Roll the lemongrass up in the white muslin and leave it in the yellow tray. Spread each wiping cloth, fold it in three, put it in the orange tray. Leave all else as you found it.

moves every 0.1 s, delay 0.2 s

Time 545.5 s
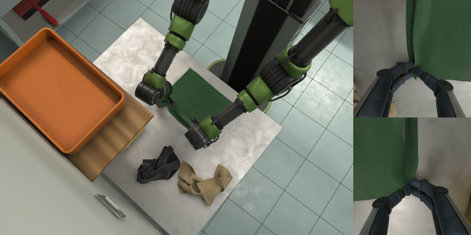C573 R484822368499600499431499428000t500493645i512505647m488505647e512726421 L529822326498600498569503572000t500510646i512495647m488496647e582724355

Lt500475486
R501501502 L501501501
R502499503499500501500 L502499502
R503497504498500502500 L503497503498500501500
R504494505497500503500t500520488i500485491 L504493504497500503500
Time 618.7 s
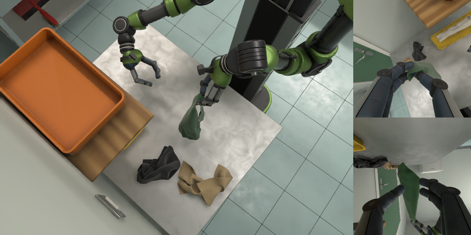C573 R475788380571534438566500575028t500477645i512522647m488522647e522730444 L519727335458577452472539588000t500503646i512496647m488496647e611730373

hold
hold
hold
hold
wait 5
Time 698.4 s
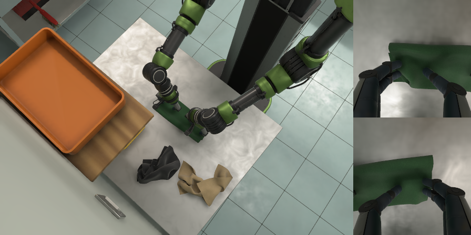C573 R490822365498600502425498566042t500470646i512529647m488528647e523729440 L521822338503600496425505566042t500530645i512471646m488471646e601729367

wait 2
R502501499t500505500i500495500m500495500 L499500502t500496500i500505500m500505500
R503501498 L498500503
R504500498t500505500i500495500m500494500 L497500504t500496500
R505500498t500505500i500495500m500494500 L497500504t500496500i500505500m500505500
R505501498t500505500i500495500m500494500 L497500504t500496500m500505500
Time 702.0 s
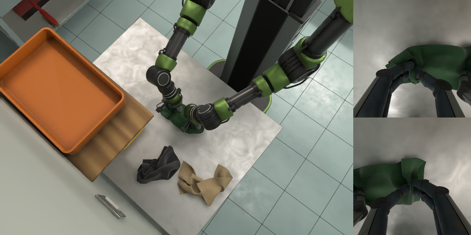C573 R494820361498600502425498566002t500488646i512506647m488507647e523730440 L517819342503600496425505566000t500508645i512495646m488494647e600729368

R499478501495500503500 L500478501497500505500
R498474502494500503500 L498474501496500507500
R496472502493500504500 L497472501496500507500
R496472502493500504500 L496472502496500507500
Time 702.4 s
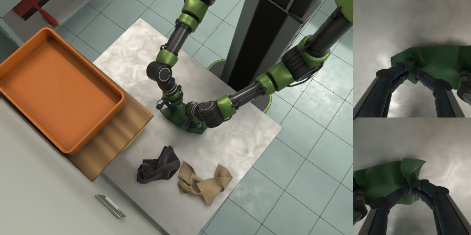C573 R494812361495600497425499566002t500488646i512506647m488507647e526730445 L516812342498600494425503566000t500508645i512495646m488494647e605730370

R496477501495500503500 L496477502497500505500
R497483501497500502500 L497483501498500504500
hold
L500496500
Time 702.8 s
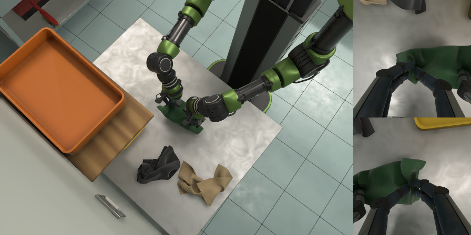C573 R492804362491599490425500566002t500488646i512506647m488507647e529730449 L515804342492599490425500566000t500508645i512495646m488494647e609730372

hold
R501499501
hold
hold
R500504499 L499504499
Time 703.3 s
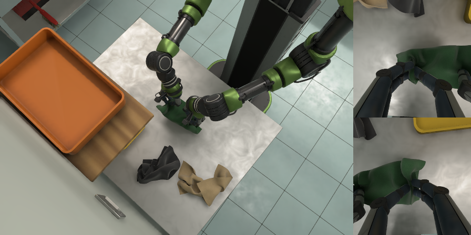C573 R492803362491599490425500566002t500488646i512506647m488507647e529730450 L515803342491599490425500566000t500508645i512495646m488494647e609730372

R498509498501500499500 L498509498501500499500
R496515496502500498500 L496515496502500498500
R495520494502500498500 L495520494503500498500
R494523493503500497500 L494523493503500497500
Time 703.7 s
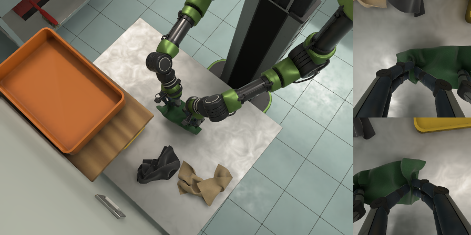C573 R491806361492599491425500566002t500488646i512506647m488507647e528730448 L514806341492599491425500566000t500508645i512495646m488494647e607730371

R495524494504500497500 L495524494503500497500
R496521495504500497500 L496521495503500497500
R497517496503500498500 L497518496503500497500
R498514497503500498500 L498515497502500497500
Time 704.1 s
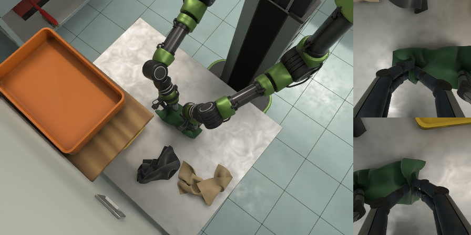C573 R489814359496600495425500566002t500488646i512506647m488507647e523730441 L512814339496600495425500566000t500508645i512495646m488494647e600729368

R499512498 L498512498501500497500
R499511498502500499500 L499511499500500496500
R499511499503500500500 L498510498500500496500
R499509499503500500500 L499509499
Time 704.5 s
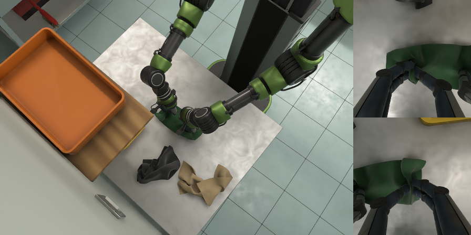C573 R488819358498600498425499566002t500488646i512506647m488507647e521729436 L511819338500600497425502566000t500508645i512495646m488494647e595728365

R499506499 L499506499500500497500
R500503500501500499500 L500504500
hold
hold
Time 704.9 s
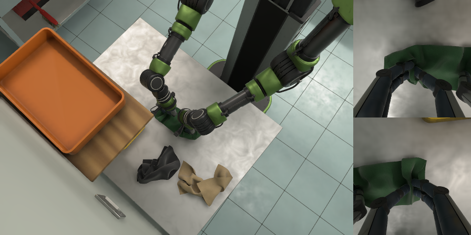C573 R488822357498600501425498566002t500488646i512506647m488507647e519729434 L510821337503600497425505566000t500508645i512495646m488494647e591728363

hold
R499501501t500523488i500484492m500483491 L503502500t500479488i500515492m500517491
R499501502t500506495i500500497m500499497 L504502499t500496496i500499498m500501497
R498500503t500487500i500518500m500517500 L504502498t500517500i500480501m500482500
R498500504t500480500i500524500m500520500 L505501498t500524501i500479501m500476500
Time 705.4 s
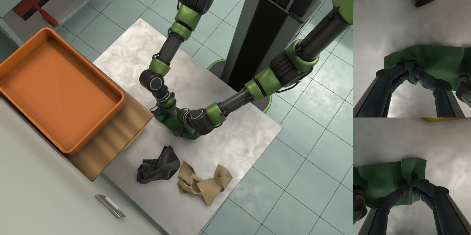C573 R488822357499600501425498566002t500488646i512507647m488508647e518729433 L510821337503600497425505566000t500508645i512495646m488494647e591728363

R497499503t500478501i500524501m500524501 L504500498t500525502i500476501m500475501
R497500503t500485500i500519500m500520500 L504499498m500485500
R497500503t500491500i500513499m500515499 L504500498t500510500i500493500m500495500
R498500503m500510499 L504500498
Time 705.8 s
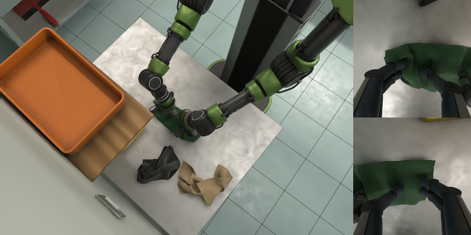C573 R487822358499600501425498566043t500469645i512529646m488528647e518729434 L512822336504600497425505566041t500530645i512473647m488471647e592728363

R498499503t500503500i500497500m500497500 L504500498m500501500
R498499503t500514497i500486499m500485499 L504500498t500497500i500502500m500502500
R497499504t500524494i500479497m500477497 L504500498t500489499i500507499m500506499
R497500504t500499501i500498501m500498501 L504500498t500483497i500511498m500511498
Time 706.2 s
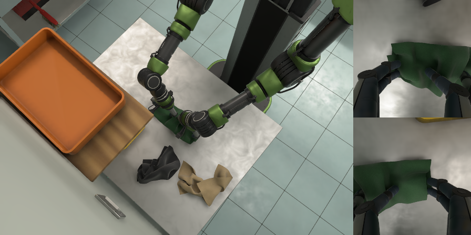C573 R486822359499600501425498566054t500466645i512536646m488536646e518729434 L513822335504600497425505566050t500536645i512469647m488468646e593728363

R497500503t500502501i500498501m500498501 L504500498t500484496i500512497m500511497
R498499503t500507499i500494499m500495499 L504499498t500491498i500508499m500508499
R498499503t500510498i500493499m500493499 L504499497t500498500i500503500m500503500
R498499503t500505500i500496500m500496500 Lt500501502i500500501m500500501
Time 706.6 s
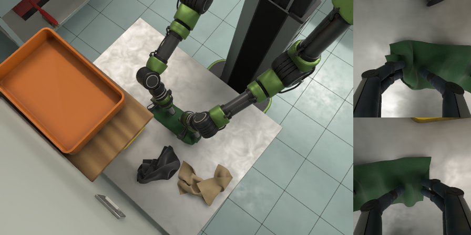C573 R484822360499600501425498566033t500476644i512526646m488525646e518729434 L514822335504600497425505566023t500519642i512480644m488479644e593728363

Rt500500501 L502499499t500502502i500499501m500499501
Rt500498502 L502499500t500502502i500499501m500499501
R500500501 Lt500502501
Lm500500501
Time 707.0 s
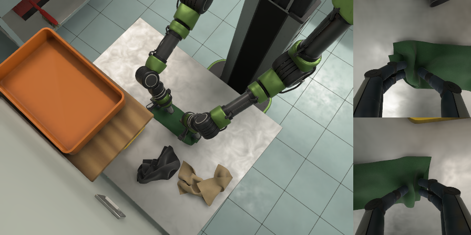C573 R484822361499600501425498566020t500483643i512520645m488520646e518729434 L515822334504600497425505566023t500520644i512481645m488480645e594728363

Rt500499501i500501501m500500501
Rm500501501 Lt500501501m500500501
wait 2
Ri500499500m500499500 Li500500501
hold
L500499500
L501498500i500501500
L501496500
L502494499
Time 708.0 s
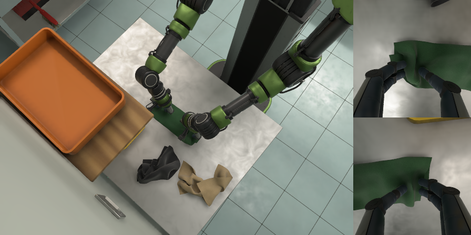C573 R484822361499600501425498566023t500481645i512521646m488521647e518729434 L515821334504600497425505566025t500522645i512480647m488479647e594728363

L503491499t500499500m500501500
L503488498501500501500t500508500i500490500m500492500
L504484497502500502500t500510500i500488500m500490500
L505480495502500502500
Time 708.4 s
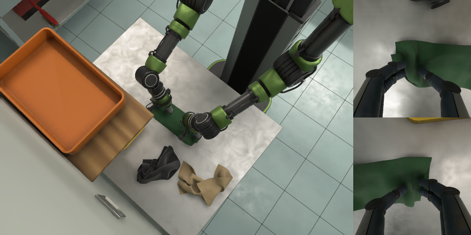C573 R484822361499600501425498566023t500481645i512521646m488521647e518729434 L515819333504600497425505566025t500522646i512480647m488479647e595728364

L505477494502500502500m500495500
L505476494
L504479495501500501500
L504484496501500501500
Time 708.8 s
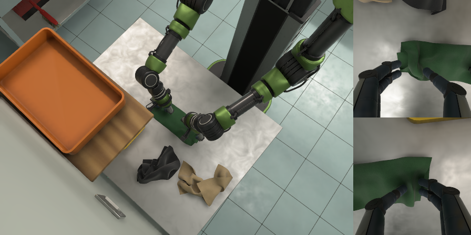C573 R484822361499600501425498566023t500481645i512521646m488521647e518729434 L517812331501600499425501566045t500532646i512469647m488470647e598729365

L503490498
L502495499
hold
hold
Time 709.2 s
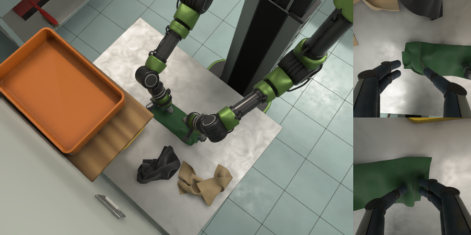C573 R484822361499600501425498566023t500481645i512521646m488521647e518729434 L518807330500600500425500566046t500532646i512469647m488469647e600729366

hold
Rt500506498i500495499m500495499
Rt500514494i500489496m500488496
Rt500522489i500482493m500482493
Rt500520490i500483494m500483493
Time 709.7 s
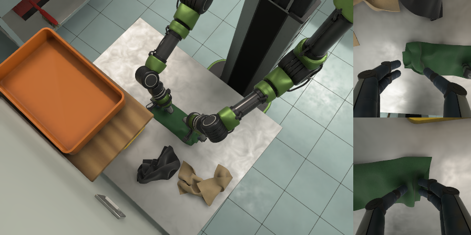C573 R484822361499600501425498566013t500487643i512517645m488516646e518729434 L518807330500600500425500566046t500532646i512469647m488469647e600729366

Rt500514493
hold
Rt500515493m500487495
Ri500489496
Rm500486495
hold
Rt500515492i500488495
Rt500516492m500485494
hold
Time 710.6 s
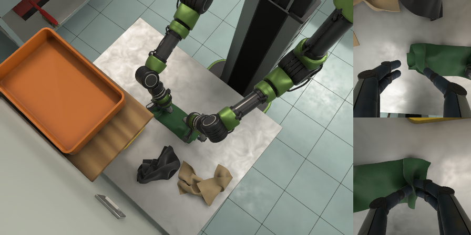C573 R484822361499600501425498566002t500492642i512510644m488512645e518729434 L518807330500600500425500566046t500532646i512469647m488469647e600729366

hold
Ri500487495
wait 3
R501497501 L505497500500503503500t500499500m500501500
R502493500 L510495500499506506500t500494499i500504499m500505499
R503488500 L516492500499510510500t500497500i500503500m500503500
R504484500 L520491501498513513500t500493498i500505499m500505499
R505480500500502500500 L522490503498516514500t500501500i500501500m500500501
R506478499498505500500 L521490505498516515500m500499500
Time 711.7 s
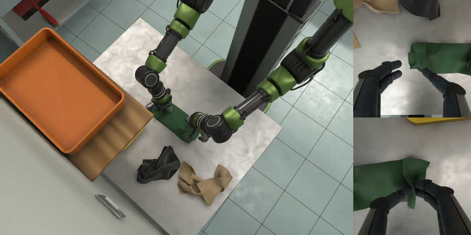C573 R484819361499600501425498566002t500492642i512510644m488512645e519729436 L521805330492600500431495572039t500528645i512471646m488472646e605730369

R508473499496510499500 L519490506498516515500t500503501
R510469500494515498500 L518491507498516515500
R513463501492518497500 L516492508498517516500
R515459501491520496500 L515492510498517516500
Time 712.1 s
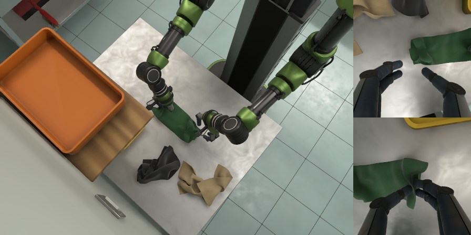C573 R486811360499600499430500572002t500492642i512510644m488512645e524730442 L527802331474597501448485584039t500529645i512472646m488472646e612730375

R516457502491520496500 L514493511498516516500
R516455503491521497500 L513493512497515516500
R514456505491521497500 L511495513495513517500
R511456506492521496500 L510495515493511518500
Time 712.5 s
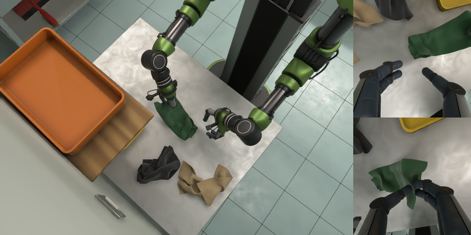C573 R491797360502599488449511585002t500493642i512510644m488512645e531729453 L532799334456590505469479593040t500529645i512472646m488472646e615729380

R508457507492520494500 L508496518493509519500
R506458508493520493500t500517492 L505496520492508519500
R504459509494520492500 L502496522492508519500
R503459510494520491500m500484493 L500496524492508519500
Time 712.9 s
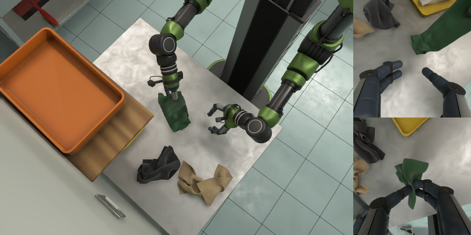C573 R495782362503598479472521594001t500493642i512510644m488512645e538727462 L535797339439579506486482597040t500529645i512472646m488472646e619728386

R501459511494520491500t500517491i500486494 L498497526492508520500
R500459511494520491500m500483493 L497498528492508520500
R499458512494519492500 L494498530492509520500
R498459512494519492500 L493499530493508519500
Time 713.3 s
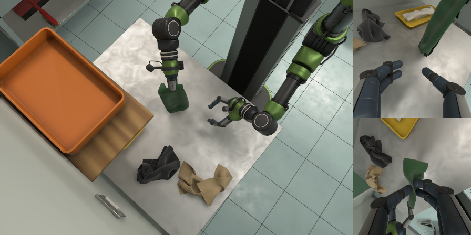C573 R495768365507595470498530595001t500493642i512510644m488513645e543725468 L534796347422563506499489599040t500529645i512472646m488472646e623727392

R498466511495516494500 L493499525494507516500
R498476508496512495500 L496500519496505511500
R499486505 L498499511498503507500
L499500505499501503500
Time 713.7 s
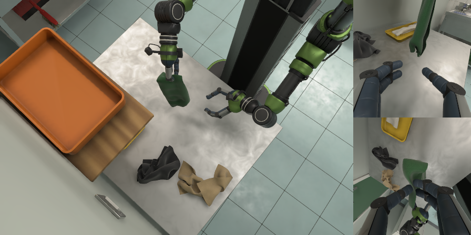C573 R495754369508592462521535591001t500493642i512510644m488512645e548723472 L532795357411546509509498600040t500529645i512472646m488472646e625726393

hold
R500500500
hold
hold
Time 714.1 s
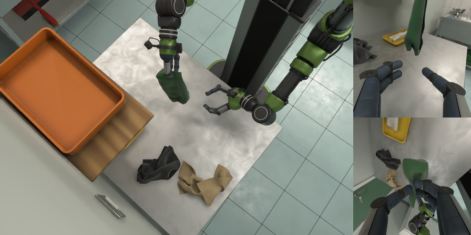C573 R495752369508592461525536590001t500493642i512510644m488512645e549723472 L531795359410542510511500599040t500529645i512472646m488472646e626726393

hold
hold
hold
hold
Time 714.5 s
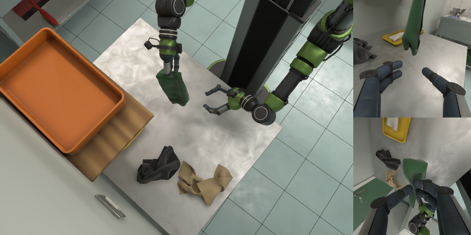C573 R494752369508592461525536590001t500493642i512510644m488512645e549723472 L531795359410542510511500599040t500529645i512472646m488472646e626726393

hold
hold
hold
hold
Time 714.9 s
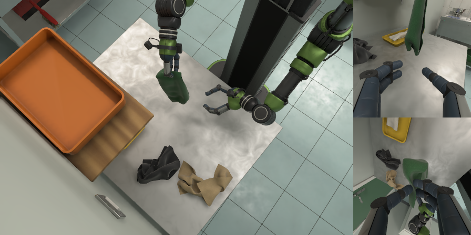C573 R494752369508592461525536590001t500493642i512510644m488512645e549723472 L531795359410542510511500599040t500529645i512472646m488472646e626726393

hold
hold
hold
hold
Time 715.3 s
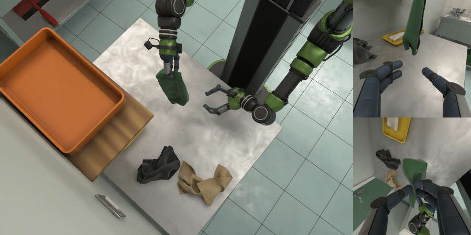C573 R494752369508592461525536590001t500493642i512510644m488512645e549723472 L531795359410542510511500599040t500529645i512472646m488472646e626726393

hold
hold
hold
hold
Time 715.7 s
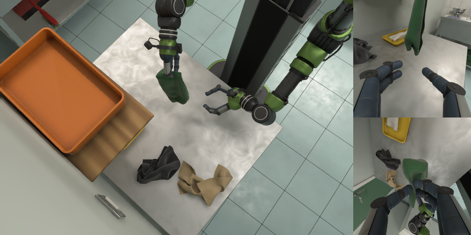C573 R494752369508592461525536590001t500493642i512510644m488512645e549723472 L531795359410542510511500599040t500529645i512472646m488472646e626726393

hold
hold
hold
hold
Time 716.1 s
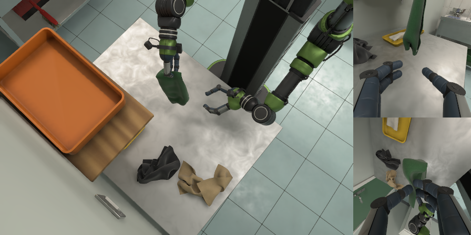C573 R494752369508592461525536590001t500493642i512510644m488512645e549723472 L531795359410542510511500599040t500529645i512472646m488472646e626726393

hold
hold
L495499498500502500500t500495500i500504500m500505500
L489498495500505501500
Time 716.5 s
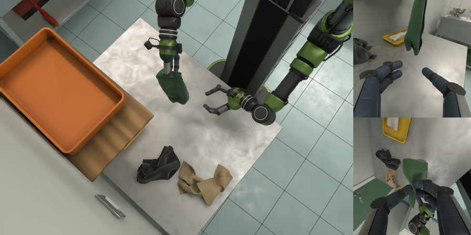C573 R494752369508592461525536590001t500493642i512510644m488512645e549723472 L531795359410542510511500599040t500529645i512472646m488472646e626726393

L480497490500508501500t500495500
L474496487500510501500t500499500i500500501m500500501
L469496485500513501500t500494498i500504499m500504499
L468497487501514501500t500498500i500502500m500502500
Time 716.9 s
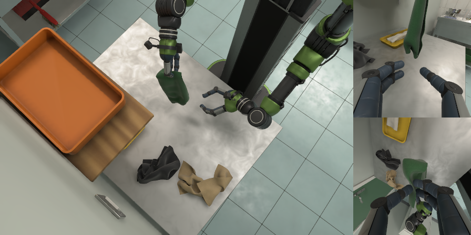C573 R495752369508592461525536590001t500493642i512510644m488512645e549723472 L525794356410541517518500598031t500524645i512476646m488476647e621728386

L469498491501516502500t500495499i500504499m500505499
L471499496501516502500t500490497i500508498m500509498
L476500500500513501500t500499500i500501500m500501500
L481501504500509501500t500505502i500498501m500497501
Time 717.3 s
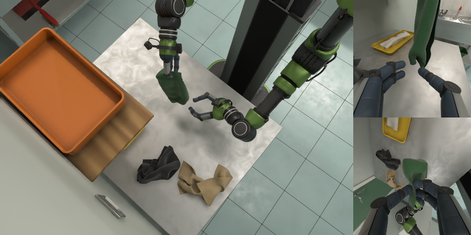C573 R494752369508592461525536590001t500493642i512510644m488512645e549723472 L515794353414539533536500593020t500518644i512480645m488481646e609730372

L485503506500506501500
L486504508500505501500t500504501i500498501
L487506508500505500500
L488507508500505500500
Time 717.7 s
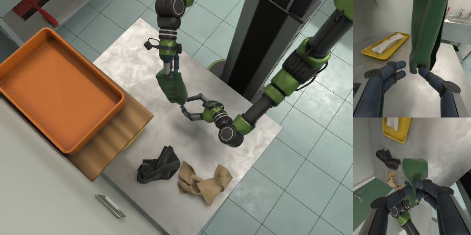C573 R494752369508592461525536590001t500493642i512510644m488512645e549723472 L508795355417538541544500590026t500522646i512479646m488479647e602729366

L491507506
L495505505500502500500
L498503503
L500501502500501501500
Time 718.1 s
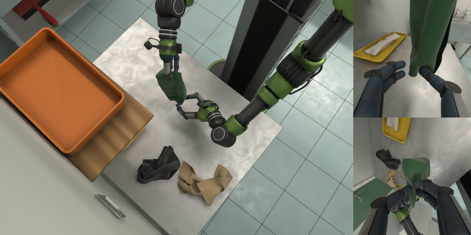C573 R494752369508592461525536590001t500493642i512510644m488512645e549723472 L505797357419538545548500588027t500522645i512478647m488479647e597728363

hold
hold
hold
hold
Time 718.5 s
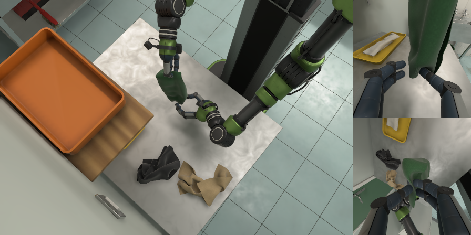C573 R494752369508592461525536590001t500493642i512510644m488512645e549723472 L504797358419537545549500587027t500522645i512478647m488479647e596728362

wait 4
L501499502t500495500i500505500m500505500
L501500503
L501500504t500495500i500505500m500505500
L501500504t500495500i500505500m500505500
L501500505t500495500i500505500m500505500
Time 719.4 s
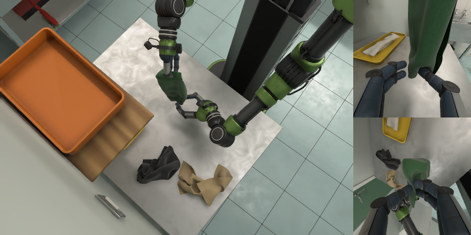C573 R494752369508592461525536590001t500493642i512510644m488512645e549723472 L504798358419537545549500587019t500518645i512482647m488482647e597728362

L502500505t500495500i500505500m500505500
L502500505t500495500i500505500m500505500
L502500504t500495500i500505500m500505500
L501500503t500495500i500505500m500505500
